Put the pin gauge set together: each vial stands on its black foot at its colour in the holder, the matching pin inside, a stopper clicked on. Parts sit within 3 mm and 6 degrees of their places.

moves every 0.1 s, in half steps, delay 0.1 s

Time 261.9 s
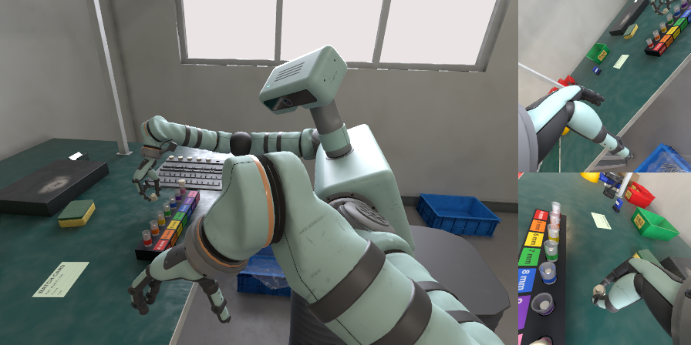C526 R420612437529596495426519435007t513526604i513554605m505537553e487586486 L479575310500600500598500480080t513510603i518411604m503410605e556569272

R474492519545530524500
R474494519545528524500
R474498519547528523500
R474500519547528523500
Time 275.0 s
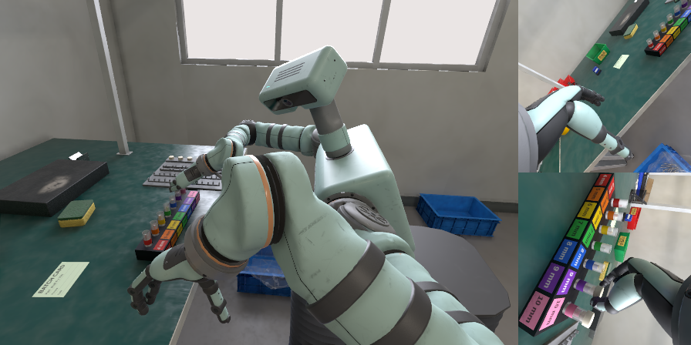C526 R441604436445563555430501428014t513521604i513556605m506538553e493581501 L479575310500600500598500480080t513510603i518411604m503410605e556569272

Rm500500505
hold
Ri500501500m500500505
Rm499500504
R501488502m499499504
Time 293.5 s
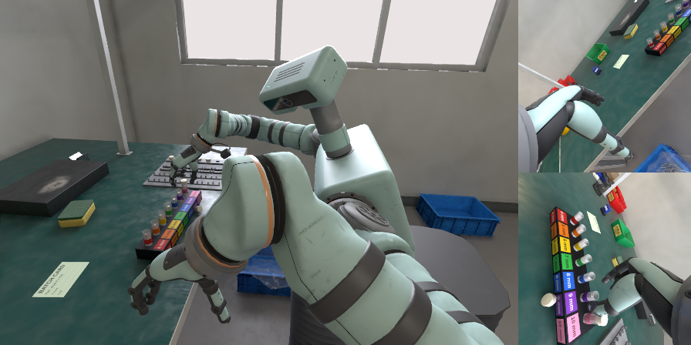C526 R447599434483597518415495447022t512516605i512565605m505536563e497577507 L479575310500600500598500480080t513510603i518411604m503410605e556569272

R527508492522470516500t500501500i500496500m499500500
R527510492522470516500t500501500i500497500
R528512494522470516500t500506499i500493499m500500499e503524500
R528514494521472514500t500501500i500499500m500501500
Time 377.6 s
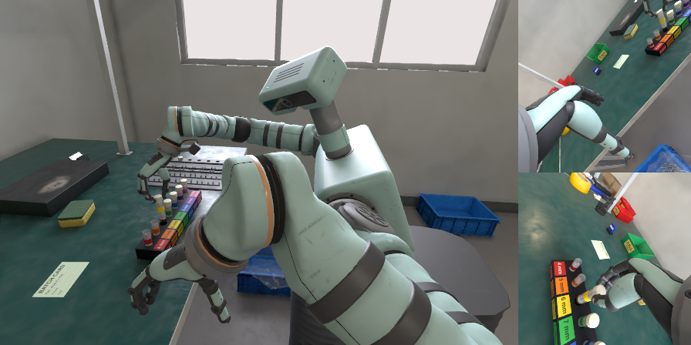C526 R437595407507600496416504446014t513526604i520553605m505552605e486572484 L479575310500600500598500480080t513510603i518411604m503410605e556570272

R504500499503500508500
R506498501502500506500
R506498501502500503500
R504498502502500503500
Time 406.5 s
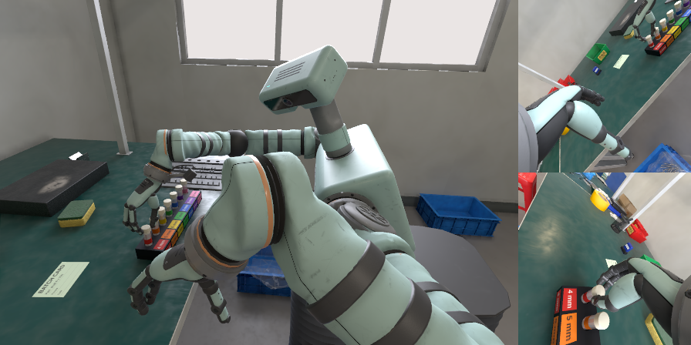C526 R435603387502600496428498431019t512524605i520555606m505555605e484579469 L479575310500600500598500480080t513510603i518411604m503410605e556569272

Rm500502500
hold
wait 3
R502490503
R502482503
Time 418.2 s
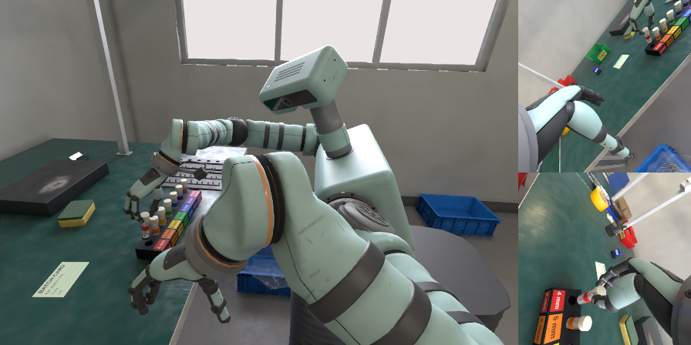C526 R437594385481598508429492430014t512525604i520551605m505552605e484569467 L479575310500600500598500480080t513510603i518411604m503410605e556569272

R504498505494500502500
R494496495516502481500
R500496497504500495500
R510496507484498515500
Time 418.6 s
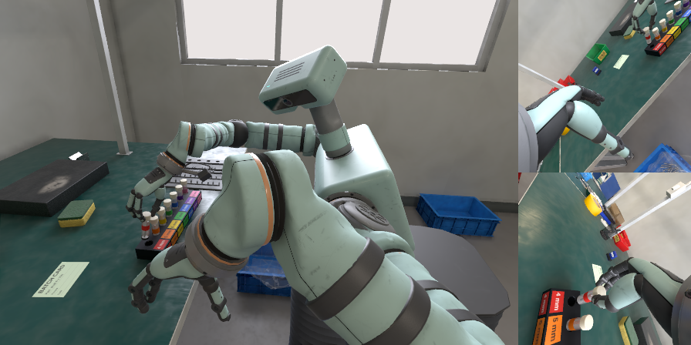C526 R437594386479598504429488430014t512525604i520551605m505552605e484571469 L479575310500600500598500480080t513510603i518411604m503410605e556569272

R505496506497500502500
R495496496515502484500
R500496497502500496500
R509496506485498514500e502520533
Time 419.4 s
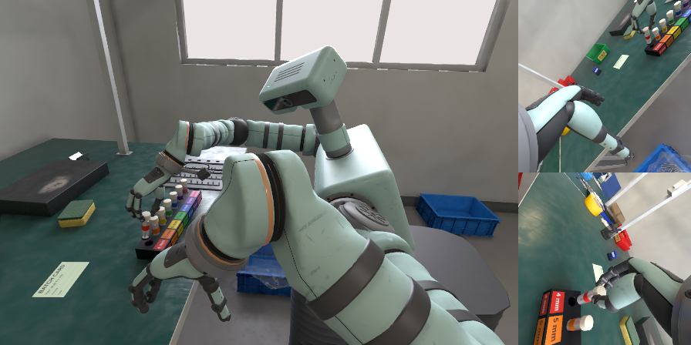C526 R437594386481598504429488431014t512525604i520551605m505552605e484569470 L479575310500600500598500480080t513510603i518411604m503410605e556569272

R503496508496500501500
R493496498514502482500
R496494491515500484500
hold
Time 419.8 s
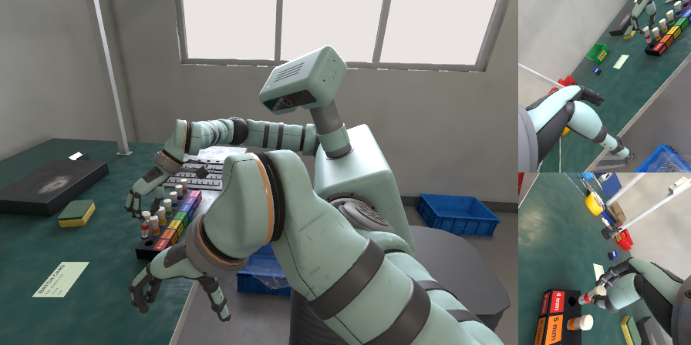C526 R437594386483598504429490431014t512525604i520551606m505552604e484569469 L479575310500600500598500480080t513510603i518411604m503410605e556569272

hold
hold
hold
Rt500509498i499495499m500496499
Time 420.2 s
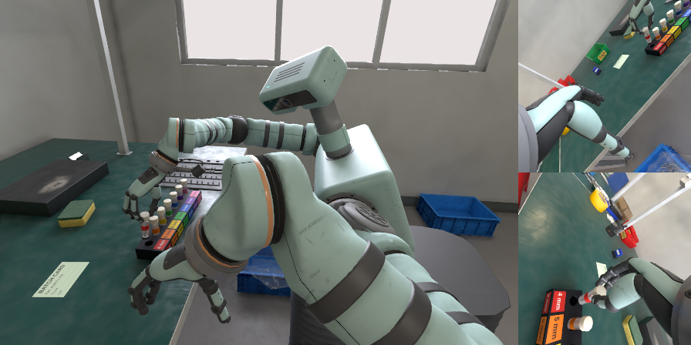C526 R437594385486599506429494430014t512525604i520551606m505552604e484568467 L479575310500600500598500480080t513510603i518411604m503410605e556569272

hold
R503496500
Ri499495498m500495498
hold
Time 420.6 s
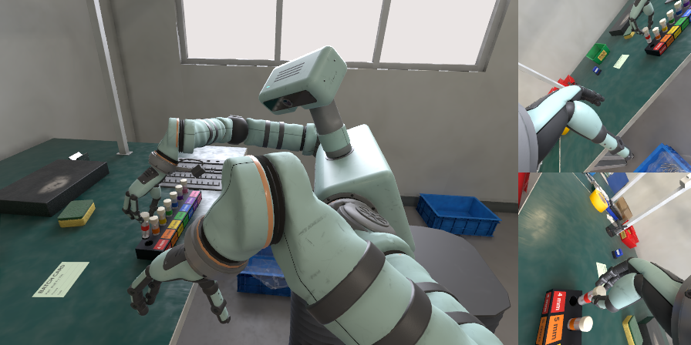C526 R437594385485599506429494430014t512525604i520551606m505552605e484568467 L479575310500600500598500480080t513510603i518411604m503410605e556569272

hold
Rt501511497
hold
R502496506490500497500t502511497
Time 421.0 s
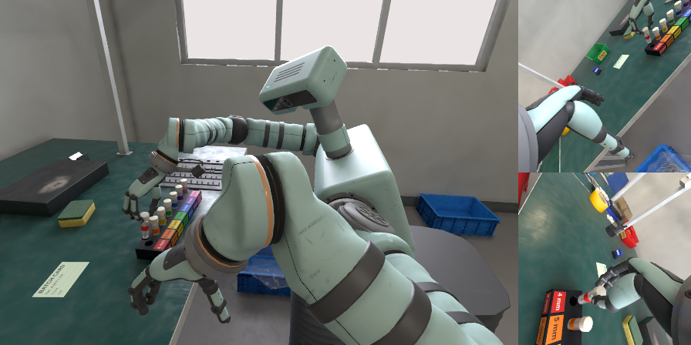C526 R437594385485599506429494430014t512525605i520550605m505552605e484568467 L479575310500600500598500480080t513510603i518411604m503410605e556569272

R500496513476500491500i499495498
R499498516473498488500
R497498512479498488500
R495496506488500487500t501512497
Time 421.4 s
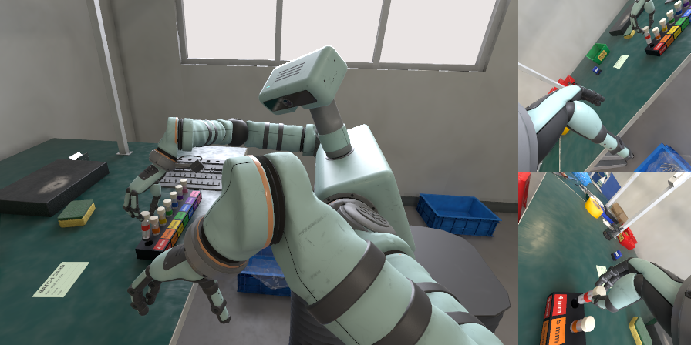C526 R436594387491599493429489431014t512525604i521551605m505552605e484572472 L479575310500600500598500480080t513510603i518411604m503410605e556569272

R495496504494500482500
R496496501498498481500i498494499m500494498
R494496499504498482500
R497496500506500488500i498493498
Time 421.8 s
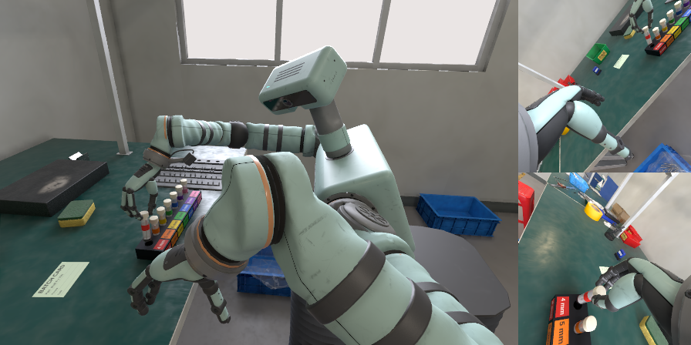C526 R435594387503599487428493431014t512525605i520551605m505552605e484573472 L479575310500600500598500480080t513510603i518411604m503410605e556569272

R502498499503500498500t502513496
R504498499502500503500m500494497
R504498502504500505500
R504500499505500506500
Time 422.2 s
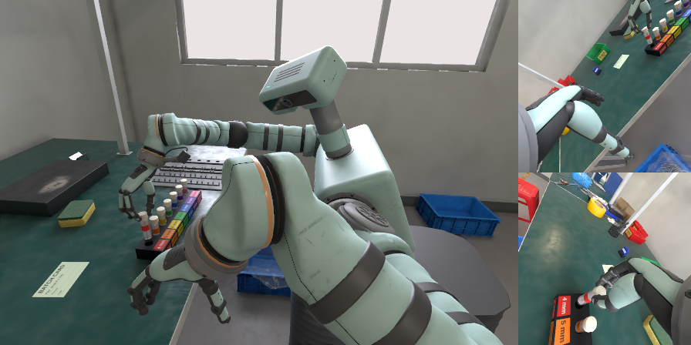C526 R435594387508599490428499431014t513525605i520551606m505552605e483572469 L479575310500600500598500480080t513510603i518411604m503410605e556569272

R506500498505500506500
R504500499504500505500t501514496
R503500500505500504500
R504500499505500504500
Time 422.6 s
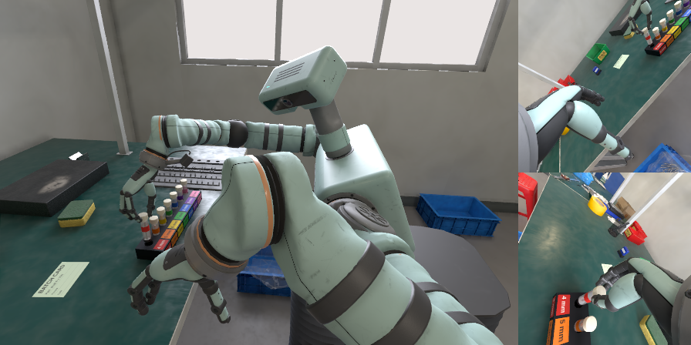C526 R435595386504600494428499431014t513525605i520551606m505552605e484571468 L479575310500600500598500480080t513510603i518411604m503410605e556569272

hold
hold
hold
hold
R502502503497500500500
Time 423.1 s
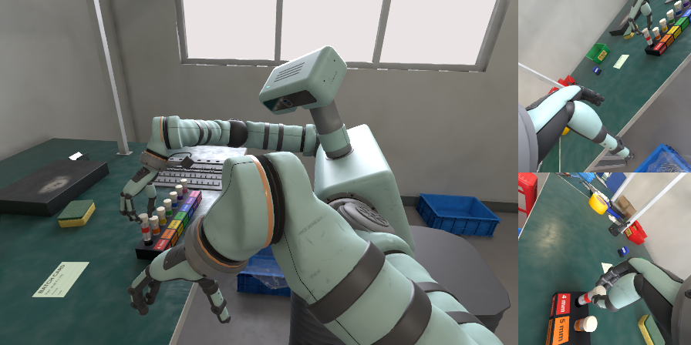C526 R435595386503600496428499431014t513525605i520551606m505552605e483571468 L479575310500600500598500480080t513510603i518411604m503410605e556569272

R502508506496500498500
R501512504
R501516502
R503518500
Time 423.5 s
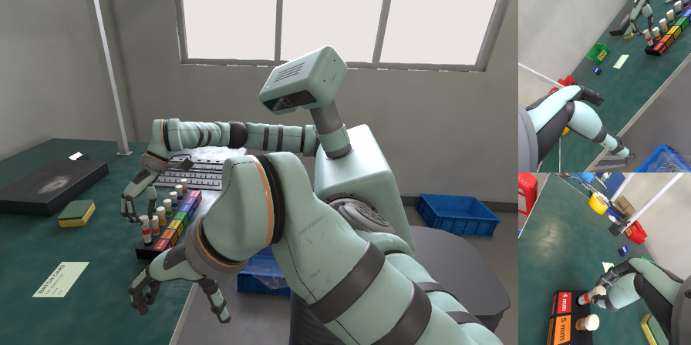C526 R435597387503600494428499431014t512525605i520551606m505552605e483572469 L479575310500600500598500480080t513510603i518411604m503410605e556569272

R504518502
R504514502
R503510500497500500500
R503506500496500498500
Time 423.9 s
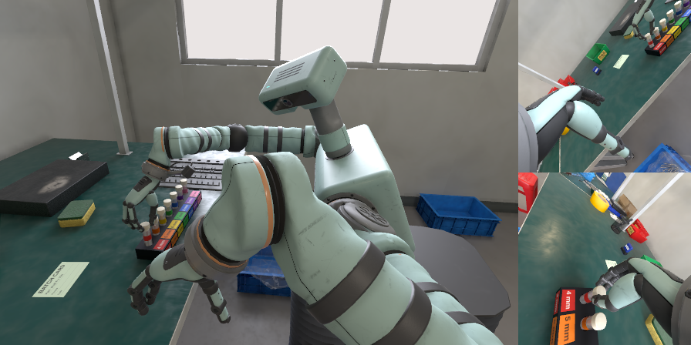C526 R435602387503600494428499431014t512525605i520551606m505552605e483575469 L479575310500600500598500480080t513510603i518411604m503410605e556569272

R501504502496500498500
R501502502
R503502500
hold
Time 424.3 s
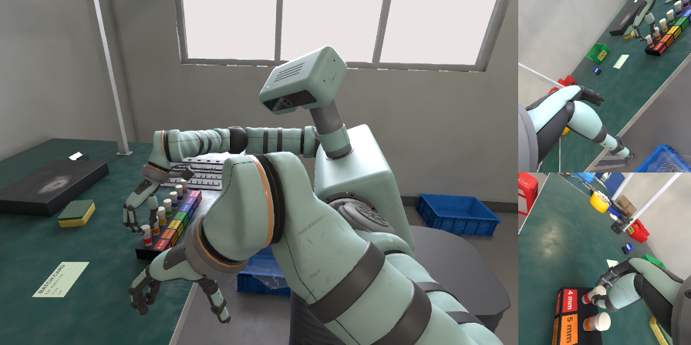C526 R435604386505600492428498431014t512525605i520551606m505552605e483577470 L479575310500600500598500480080t513510603i518411604m503410605e556569272

R503500500501500502500
hold
hold
R503486500
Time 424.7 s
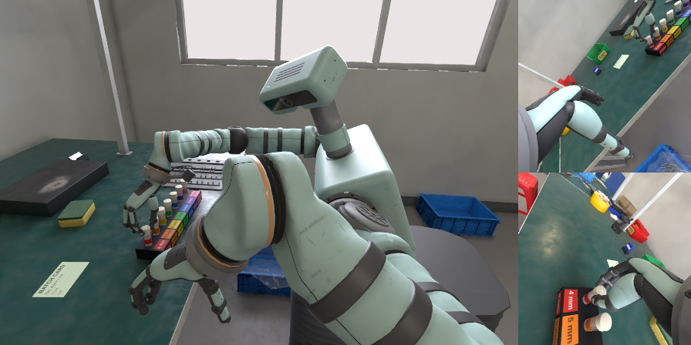C526 R435604386504600493428498431014t512525605i520551606m505552605e483577470 L479575310500600500598500480080t513510603i518411604m503410605e556569272

R504474502
R502464503501502502500
R502462503
R503468500
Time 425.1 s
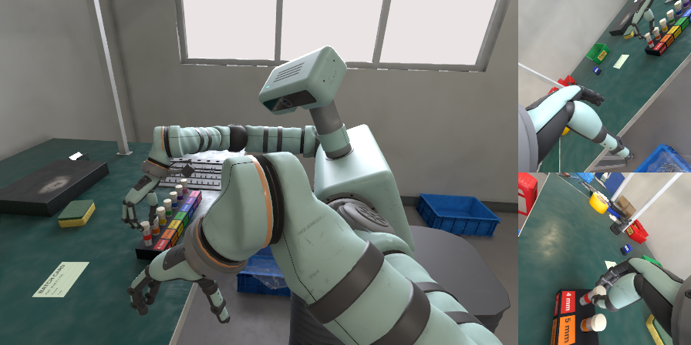C526 R435600386504600493428498431014t512525605i520551606m505552605e483574469 L479575310500600500598500480080t513510603i518411604m503410605e556569272

R501480502
R502488503
hold
hold
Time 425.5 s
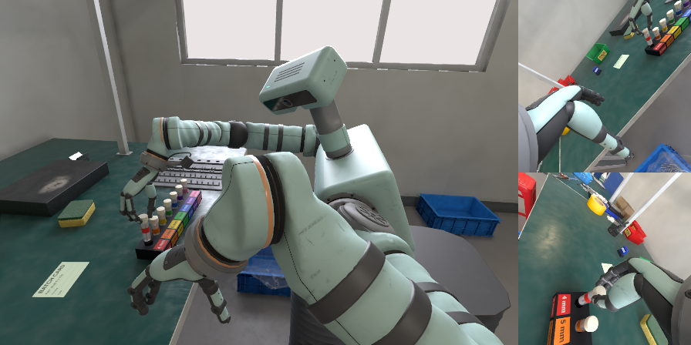C526 R435595386504600493427498431014t512525605i520551606m505552605e483572469 L479575310500600500598500480080t513510603i518411604m503410605e556569272

hold
R503502500502498499500
R501508502
R501512502
R502516503
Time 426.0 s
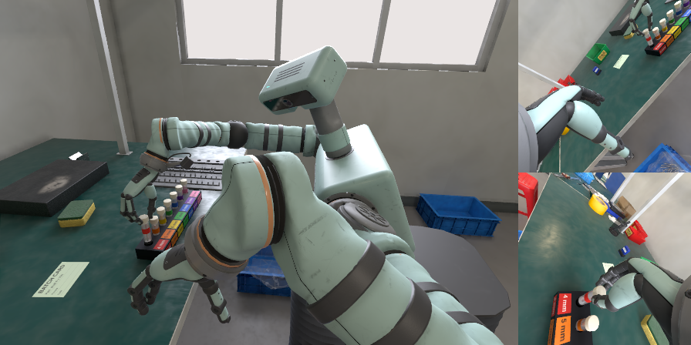C526 R435597386504600494428499431014t512525605i520551606m505552605e483572469 L479575310500600500598500480080t513510603i518411604m503410605e556569272

R504518502501500502500
R503518500
R503514500499500498500
R503510500496500498500
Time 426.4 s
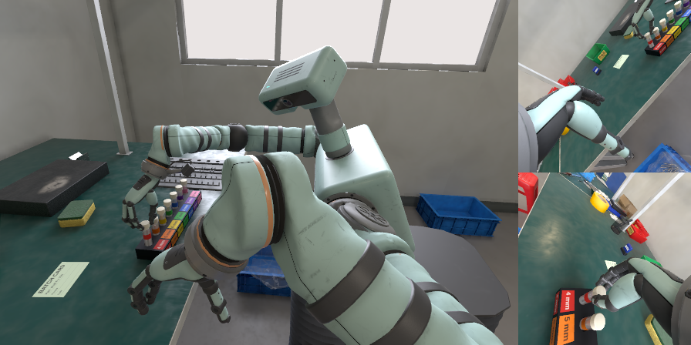C526 R435601386504600495428499431014t512525605i520551606m505552605e483575469 L479575310500600500598500480080t513510603i518411604m503410605e556569272

R501506502496500498500
R501504502496500498500
R503502500
R503502500
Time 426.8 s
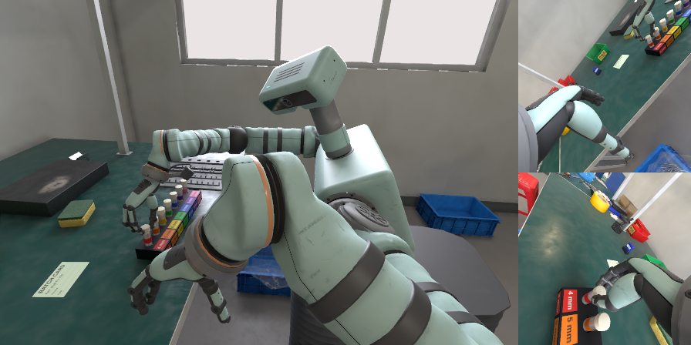C526 R435604386506600492428499431014t512525605i520551606m505552605e483577470 L479575310500600500598500480080t513510603i518411604m503410605e556569272

R503500500501500502500
R503500500504500502500m499495499
hold
hold
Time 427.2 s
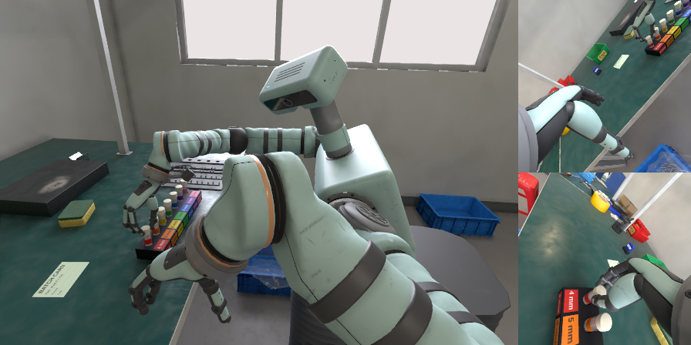C526 R435604386505600493428499430014t512525605i520551606m505552605e483577469 L479575310500600500598500480080t513510603i518411604m503410605e556569272

Rt501513496i499493498
Rt501506498i500497499m500498499
Rt500499500i500501500m501500500
Rm500501500
Rt500498500i499502500m500502500
Rt500498500i500502500m500503500
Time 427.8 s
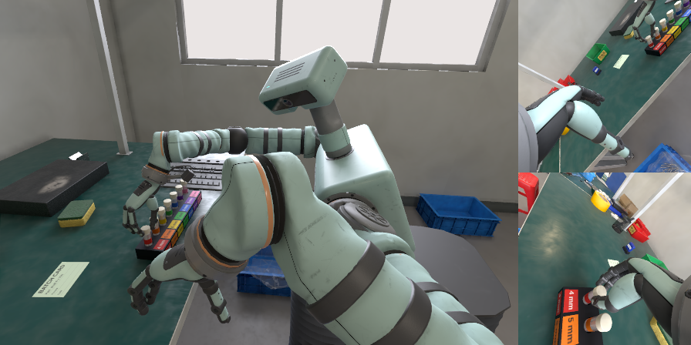C526 R435604386505600493428499430017t512523605i520552606m505553605e483577469 L479575310500600500598500480080t513510603i518411604m503410605e556569272

Rt500496500i500504500m500504500
Rt500491500i500511500m500509500
Rt500487500i500515500m500514500
Rt501488500i500514499m500513500
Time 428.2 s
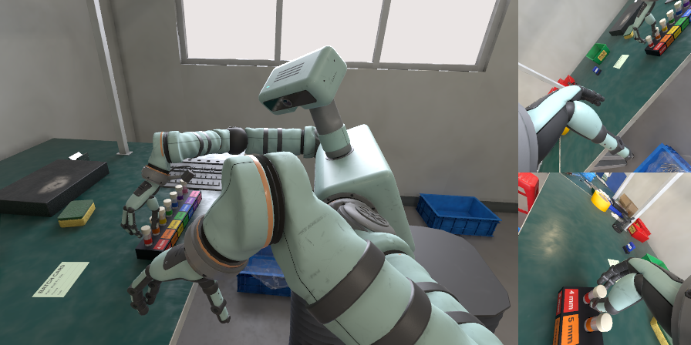C526 R435604386505600494428499430029t512518605i520559606m505560605e483577469 L479575310500600500598500480080t513510603i518411604m503410605e556569272

hold
hold
Rt500499500
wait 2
R502486503
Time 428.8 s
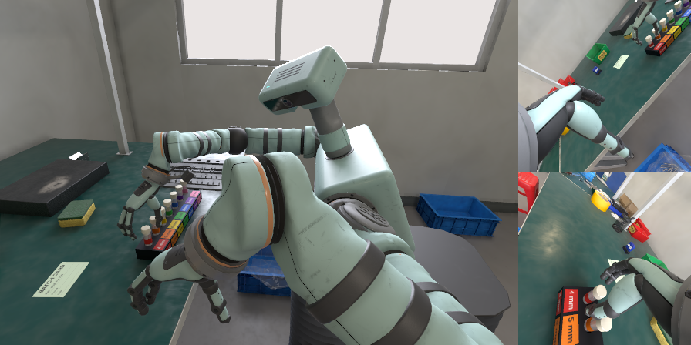C526 R435604386505600494428499430050t513508605i520571605m505571605e483577469 L479575310500600500598500480080t513510603i518411604m503410605e556569272

R504468502
R516438501
R533408498
R542412496m501500500
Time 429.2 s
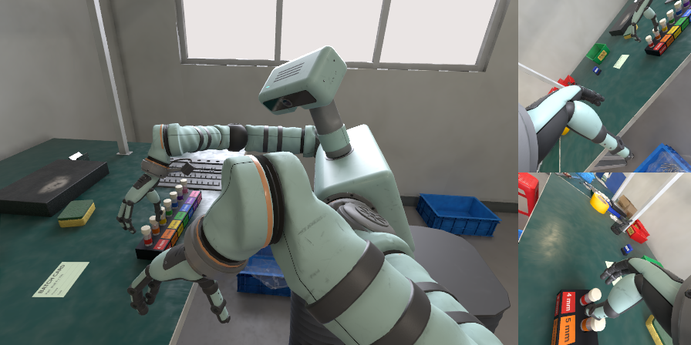C526 R436597386505600493428499431050t513508605i520571605m505571605e483573469 L479575310500600500598500480080t513510603i518411604m503410605e556569272

R540434497
R530458500
R520476500
R513488500
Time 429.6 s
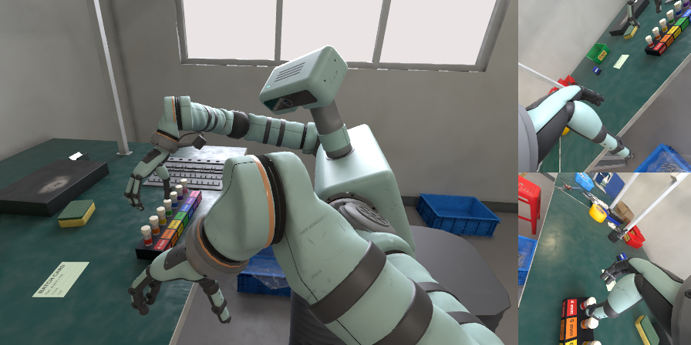C526 R444583385505600494428499431050t513508605i520571605m506571605e484563470 L479575310500600500598500480080t513510603i518411604m503410605e556569272

hold
hold
R490514503501500502500t500501500i500498500m500499500
R475536504505500504500t500506500i500493500m500493500
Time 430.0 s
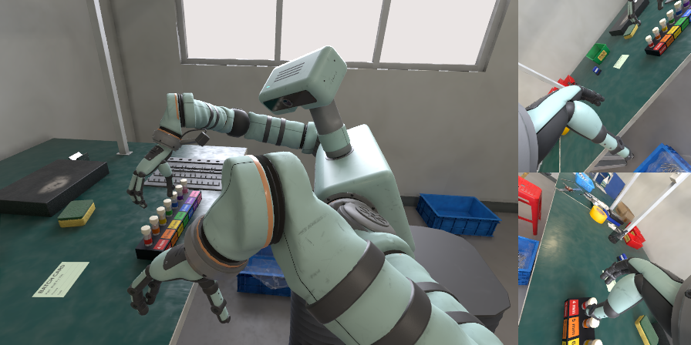C526 R445582385505600494428499430050t513508605i520571605m506571605e485562470 L479575310500600500598500480080t513510603i518411604m503410605e556569272

R464558505506500505500t500511500i500489500m500488500
R459568505508500507500t500504500i500498501m500498500
R471554504506500505500i500499500m500499500
R488532504504500505500t500503500i500496500m500497500
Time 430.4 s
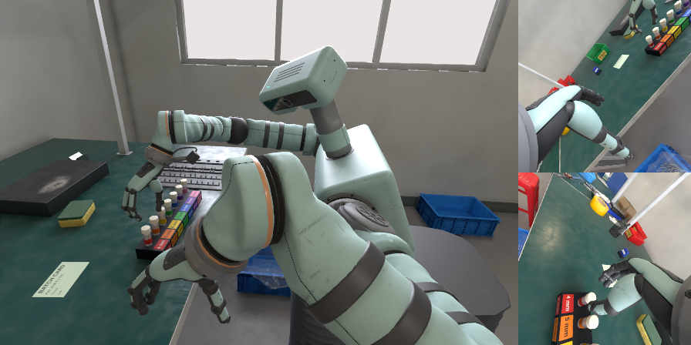C526 R437594386502600498428500430035t513515605i520563605m506562605e484569468 L479575310500600500598500480080t513510603i518411604m503410605e556569272

R500512503
Rt500505500
Rt500504499m500498499
Rt500510498i500496499m499495499
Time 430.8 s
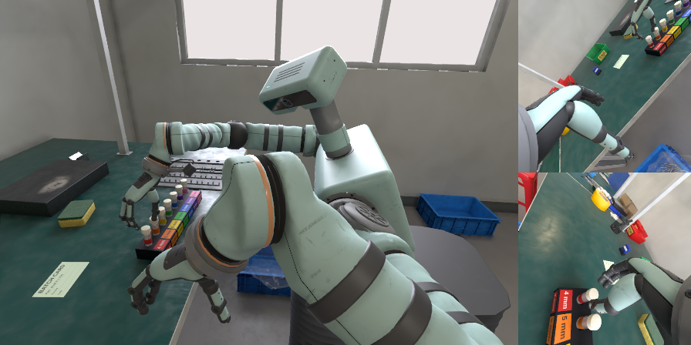C526 R435599386500600500428500430028t513519605i520559605m506559605e483572468 L479575310500600500598500480080t513510603i518411604m503410605e556569272

R501498502t500501500i500501500m499500500
R501504502i500501500
R503512500500502500500m500502501
R503516500
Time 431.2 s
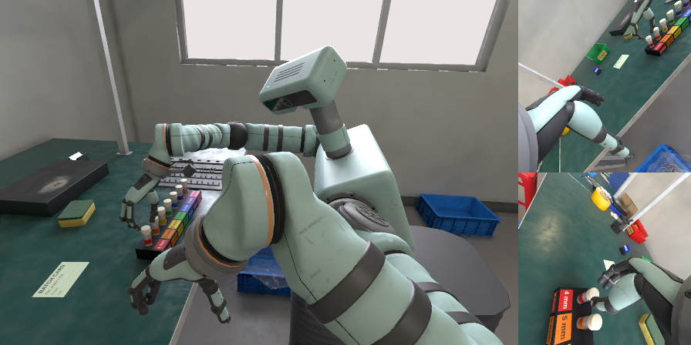C526 R435600386500600500428500431025t513521604i520559605m505559605e483572468 L479575310500600500598500480080t513510603i518411604m503410605e556569272

R503514500500500500500
R503510500
R501506502
hold
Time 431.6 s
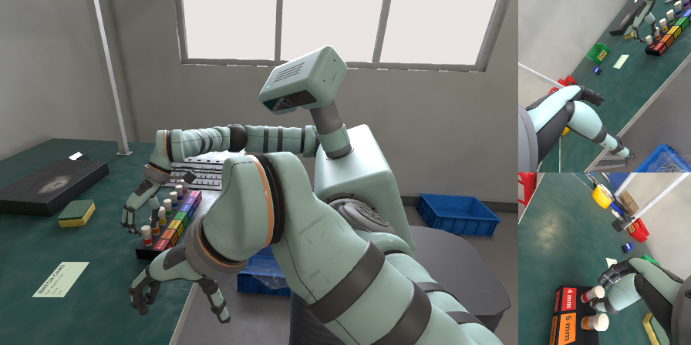C526 R435603386500600500428500431027t513520605i520559605m505559606e483575468 L479575310500600500598500480080t513510603i518411604m503410605e556569272

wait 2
Rt500506500i500496500m500494500
hold
Rt500506500m500494500
Rt500505500i500496501m500494500
